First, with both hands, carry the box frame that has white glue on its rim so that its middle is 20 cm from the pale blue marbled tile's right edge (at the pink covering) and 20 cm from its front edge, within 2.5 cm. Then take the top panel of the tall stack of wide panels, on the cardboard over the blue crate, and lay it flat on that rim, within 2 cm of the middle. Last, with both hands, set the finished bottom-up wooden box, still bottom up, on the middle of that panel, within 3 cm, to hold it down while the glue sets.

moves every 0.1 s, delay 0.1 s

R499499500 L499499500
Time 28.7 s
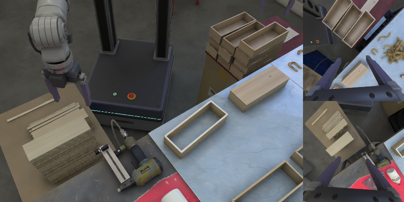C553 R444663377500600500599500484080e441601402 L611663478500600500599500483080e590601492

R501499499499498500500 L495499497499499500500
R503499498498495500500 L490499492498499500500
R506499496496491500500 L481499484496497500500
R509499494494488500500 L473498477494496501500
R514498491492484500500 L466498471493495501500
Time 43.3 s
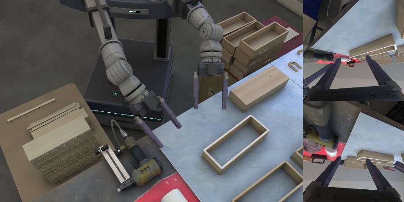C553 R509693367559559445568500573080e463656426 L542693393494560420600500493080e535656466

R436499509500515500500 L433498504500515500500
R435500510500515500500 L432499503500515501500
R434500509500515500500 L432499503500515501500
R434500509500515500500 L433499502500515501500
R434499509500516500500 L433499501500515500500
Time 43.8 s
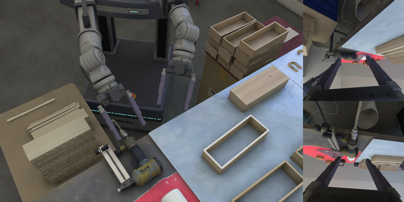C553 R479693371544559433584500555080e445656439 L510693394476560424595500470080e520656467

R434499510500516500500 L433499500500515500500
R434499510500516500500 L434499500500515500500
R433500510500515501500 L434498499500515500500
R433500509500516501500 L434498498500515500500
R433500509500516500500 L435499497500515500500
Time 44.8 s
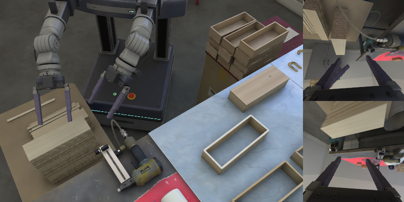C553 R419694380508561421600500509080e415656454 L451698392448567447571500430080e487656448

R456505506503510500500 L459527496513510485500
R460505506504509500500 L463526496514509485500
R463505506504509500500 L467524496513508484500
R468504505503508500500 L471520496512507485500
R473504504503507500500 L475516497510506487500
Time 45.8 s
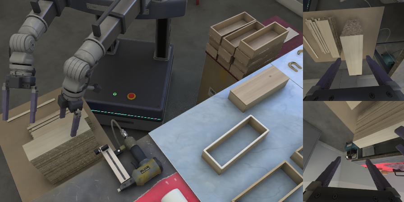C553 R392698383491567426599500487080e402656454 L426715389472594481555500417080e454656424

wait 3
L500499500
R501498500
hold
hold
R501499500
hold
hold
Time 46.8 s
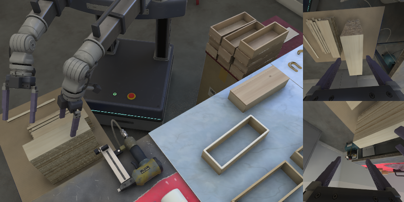C553 R392698383491567426599500487080e403656454 L426715389471594481555500417080e454656424

R500501501 L500501501
R500507501e500508500 L500508501e499508501
R500515500e500516500 L500515500e499516500
R500519500e500520500 L500520500e499520500
R500516500e500518500 L501517500e500518500
hold
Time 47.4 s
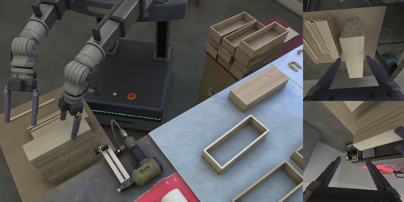C553 R392703383491567426599500487080e403662454 L426720389471594481555500417080e454662424

hold
hold
L500499500500500500460
R501499500 L500499500500500500460
L500499500500500500460
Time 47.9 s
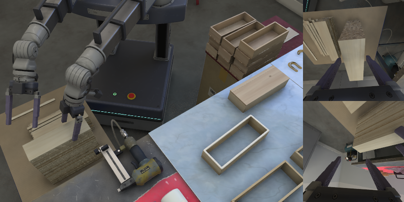C553 R392705383491567426599500487080e403663454 L426722389472594481555500417080e454663424

hold
L500499500500500500460
L500499500500500500490
L500499501500500500490
L500499501500500500490
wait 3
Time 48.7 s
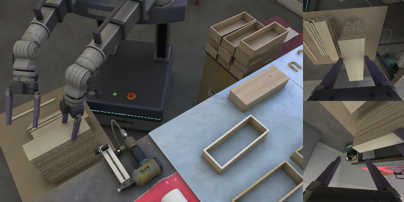C553 R392705383491567426599500487080e403663454 L426722389472594481555500417069e454663424

hold
R500498501
R500494501e500496500 L500495500e500496500
R500487500e500488500 L500487500e500488500
R500478500e500480500 L500478500e500480501
R500470500e500475502 L501470500e502475502
R500465501e501473504 L501465500e504473504
R500466501e501474504 L501465501e503474504
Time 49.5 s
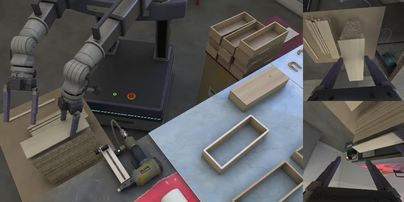C553 R392697383491567426599500487080e403654454 L426714389471594481555500417069e455654424

R500468500e501474502 L500467501e501474503
R500469500502500500500e500474501 L500468500e500474501
R500469500e500474501 L500468500e500474501
R501470501e501474501 L500468500e500474501
R501475501e500474498 L500473501e498474500
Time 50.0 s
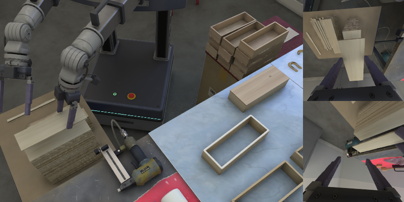C553 R392684383490565425599500487080e403641455 L426701389470593481555500417069e455641425

R501483500e500480497 L500480500e497480499
R500491500
hold
hold
hold
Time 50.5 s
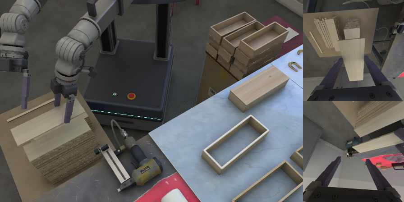C553 R392678383490567426599500487080e403636454 L426695389472594481555500417069e454636424

hold
R501499500 L510499500
R502499500 L520499499
R506499501500499500500 L534499497500499500500
R511499502500498500500 L544499496
R519500502500496500500 L555499495
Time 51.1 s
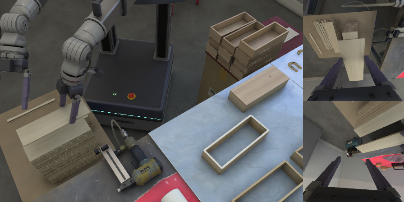C553 R393678383491567426599500487080e403636454 L432695389472594481555500417069e459636424

R527500503501495500500 L560499495499499500500
R536501504501494500500 L563499495
R543501505501493500500 L563499495
R550502506502491500500 L564499495500499499500
R555502507502490500500 L563500494
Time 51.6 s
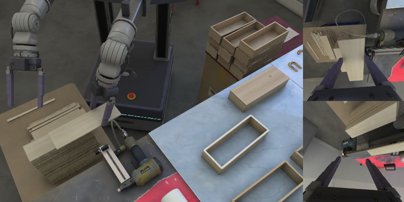C553 R408679385497568427600500497080e414636456 L462695386472594480557500418069e487636423

R560502509502489500500 L562499494
R563502510502489500500 L561499495500499500500
R564502510502489500500 L558499495
R564502510502488500500 L555499495500499500500
R564502511502488500500 L552499495
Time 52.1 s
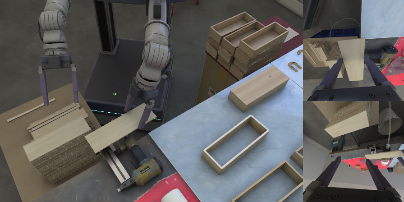C553 R436681389509570430599501514080e431636458 L490695383472594480558500418069e510636421

R564502512502488500500 L552499496500499499500
R565502513502488500500 L551499496
R564502514502488500500 L550499496
R563502515502488500500 L549499496500499500500
R562502515502488500500 L549499495
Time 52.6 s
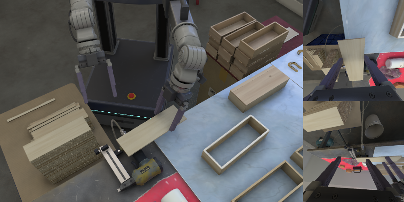C553 R466682394522573435595501532080e449636460 L514695381472594480558500419069e530636418

R562502515502488500500 L549499495
R562502515502488500500 L548499496
R563503517502488501500 L549499496500499499500
R562502517502488501500 L550499496
R563502518502488501500 L551499495
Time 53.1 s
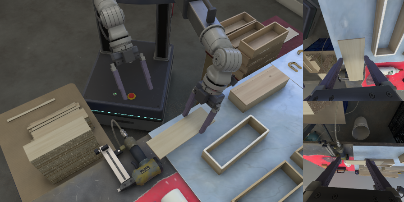C553 R495684402532575442587501549080e467636461 L537695379473594480560500420069e549636415

R562502518502488500500 L553499495500499500500
R562502519502488501500 L554499495
R560502519502487501500 L555499495
R556502518501488501500 L552499496500499500500
R548501516501490501500 L548499496
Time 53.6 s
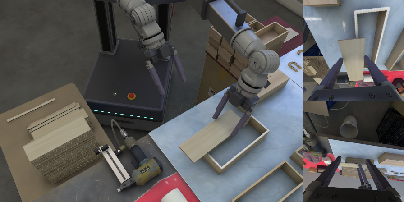C553 R521685409540577451577501563080e483636461 L560695377473594479560500420069e566636412

R536500513501492500500 L537499497
R525500509501494500500 L527498498
R513499505 L514498499
hold
hold
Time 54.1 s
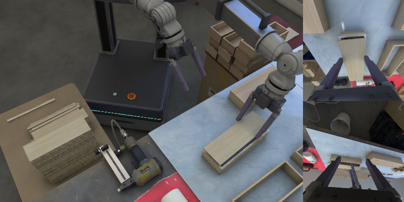C553 R538686414545578457569500572080e495637461 L576696375473594479561500421069e581637410

hold
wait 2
R498499500
R497499500
hold
hold
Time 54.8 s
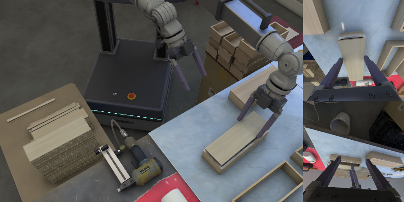C553 R538686414545578457569500572080e495637461 L577696375473594479561500421069e581637410

hold
hold
R500503500e500504500 L499503501e500504501
R499510500e500511500 L499510501e500511501
R499516500e500517500 L499515500e500517501
R499515501e500516500 L499514500e500516500
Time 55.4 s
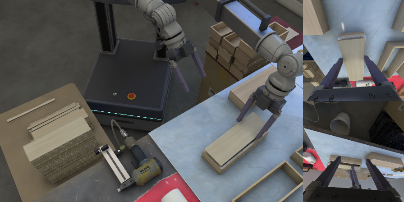C553 R537689414545578457569500572080e494640461 L577699375473594479561500421069e581640410

hold
hold
hold
L500499500500500499511
hold
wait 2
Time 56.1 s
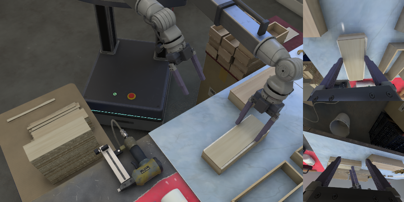C553 R538691414545578457569500572080e495642462 L577701375473594479561500421069e581642410

hold
L499498500500500500500
hold
L499497501499500502500
L499494501497500504500
L500490503494499507500
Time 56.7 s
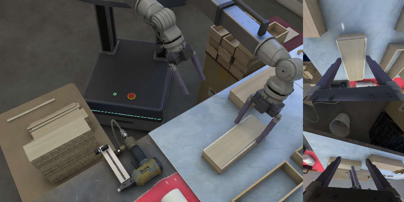C553 R538691414545578457569500572080e495642461 L577701375472594479561500421080e582642411

R500499501 L501486505491498510500
R503499501500499500500 L505483513490495512500
R506499502 L509481522489492512500
R509499503500498500500 L515484535492487509500
R512499505500497500500 L519490546495483505500
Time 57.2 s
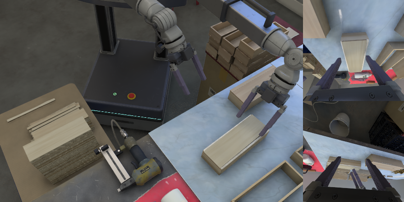C553 R539691415545578457568500573080e496642461 L579695381460584463567500425080e591642427

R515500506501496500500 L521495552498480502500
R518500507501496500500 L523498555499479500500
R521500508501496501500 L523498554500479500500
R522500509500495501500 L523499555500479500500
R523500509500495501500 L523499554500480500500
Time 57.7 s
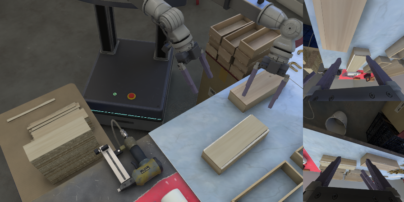C553 R547692418547579461564500577080e503642461 L590693405471581449587500450080e590642458

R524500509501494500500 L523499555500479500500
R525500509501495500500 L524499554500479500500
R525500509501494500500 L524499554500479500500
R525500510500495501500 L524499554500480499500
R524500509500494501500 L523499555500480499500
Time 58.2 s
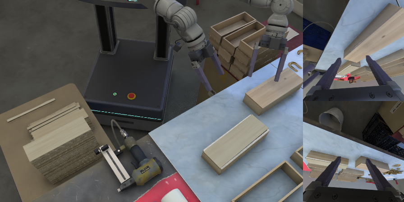C553 R558692421549580465558500582080e510642462 L600693427487581443598500478080e588642479

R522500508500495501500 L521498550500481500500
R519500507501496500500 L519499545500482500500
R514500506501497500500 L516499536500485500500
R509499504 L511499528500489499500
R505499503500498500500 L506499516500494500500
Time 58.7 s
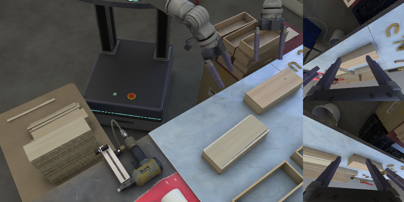C553 R568693425550581470551500586080e519642462 L611693451506581441600500510080e585642501

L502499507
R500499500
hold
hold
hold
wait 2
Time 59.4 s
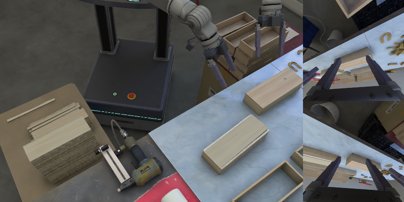C553 R569693425551581470550500586080e520642462 L612693454507581442599500513080e585642502

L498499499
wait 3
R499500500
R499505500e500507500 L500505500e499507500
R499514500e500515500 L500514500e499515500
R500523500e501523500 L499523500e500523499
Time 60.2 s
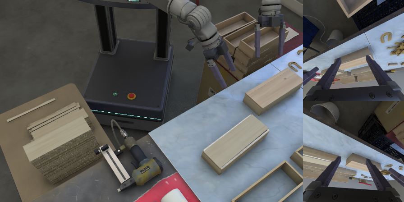C553 R569693425551581470550500586080e519642462 L611693454507581442599500513080e585642502

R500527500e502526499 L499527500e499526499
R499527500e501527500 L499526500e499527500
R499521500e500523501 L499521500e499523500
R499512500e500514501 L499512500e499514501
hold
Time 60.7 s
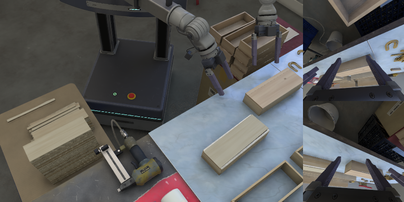C553 R569705425551581470550500586080e519655462 L611705453507581442599500513080e585655502

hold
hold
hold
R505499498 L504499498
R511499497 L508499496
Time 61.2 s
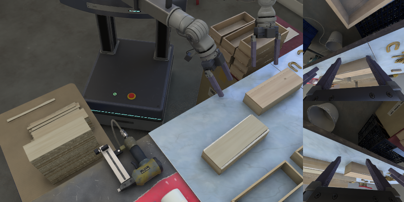C553 R569706425551581470550500586080e519655462 L611706453507581442599500513080e585655502

R519499494 L515499492500499499500
R524499492 L519499489
R529499488 L523498485
R532499486 L525498482
R531499486 L523498481
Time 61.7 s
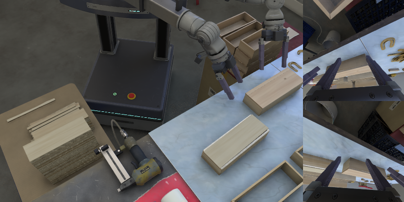C553 R581706421551581470550500586080e531655457 L621706448508581442599500514080e593655497

R527498488 L517499482500499500500
R521498492 L508498485
R515498497 L501498488
R507498500500499500500 L498498493
L498498497
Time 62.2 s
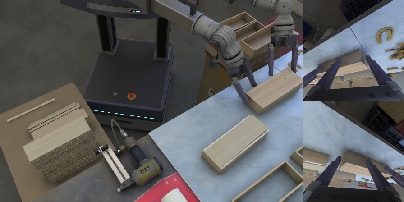C553 R591706418551581470550500587080e540655453 L625706441509581442599500515080e598655491

hold
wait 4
R500499500
hold
hold
R503498502500500500483 L497498498500500500483
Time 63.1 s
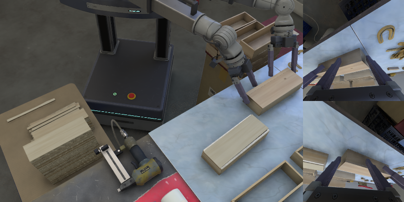C553 R591706418551581471550500587080e540655453 L625706441509581442599500515080e598655491

R506498504 L494498496
R505498504 L494498496
hold
R503498505501499499500 L494498498500502501500
R507498506 L493498496
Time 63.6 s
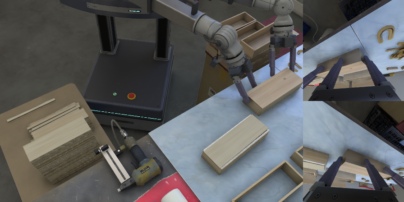C553 R591706418550581470550502586067e540655453 L625706441510581442599498516066e597655490

hold
hold
R508496506 L492496496499502502507
R508489506501499498507e505491503 L492489496e498491498
R508480506e505483503 L492480496e498483498
R507470506e503477504 L491471496e497477500
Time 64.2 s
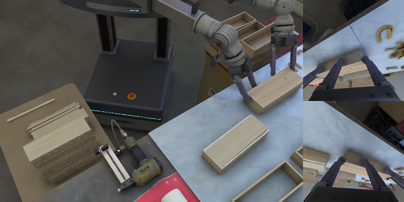C553 R591703418550581470550502586066e541652453 L626703441510581442599498516066e597652490

R507466506e502474504 L491466496e497474501
R507465506e501473504 L492465496e497473501
R508468506e504474503 L492468495e498474499
R508474506e507475500 L492474495e499475495
R508483506e507483500 L492483495e499483495
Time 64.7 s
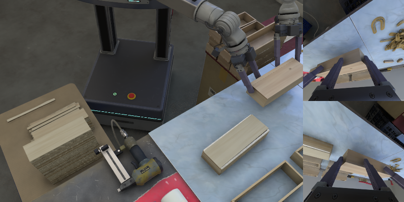C553 R591691418550581469551502586066e540640454 L625691441510581442599499515066e597640491

hold
hold
hold
hold
R503498500 L486497490499501501500
R497498493 L481497484
